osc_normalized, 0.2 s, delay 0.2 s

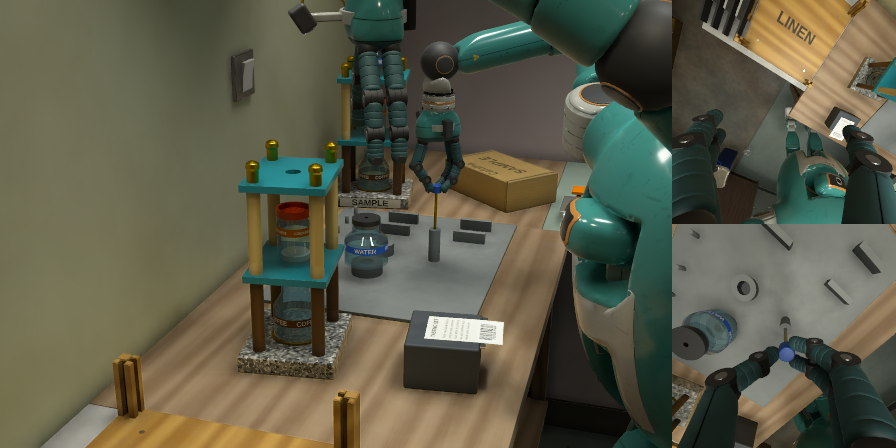R 222 -547 167, 1 1 -100, -97 -23 -1, 9, tips 0 -13 146, 12 13 147, -12 13 146. L 492 187 469, 0 0 -100, 0 -100 0, 126, tips 0 75 145, 12 -74 147, -12 -74 147. Base. Camera 671 1088 703, -14 -93 -34, -99 16 -1

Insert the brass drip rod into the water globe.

[0.009, 0.004, 0.151, 0.000, 0.000, 0.000, 1.00, 0.000, 0.000, 0.000, 0.000, 0.000, 0.000, 0.000, 0.000, 0.000, 0.000, 0.000, 0.000, 0.000, 0.000, 0.000, -1.00, 0.000, 0.000, 0.000, 0.000, 0.000, 0.000, 0.000, 0.000, 0.000, 0.000, 0.000, 0.000]
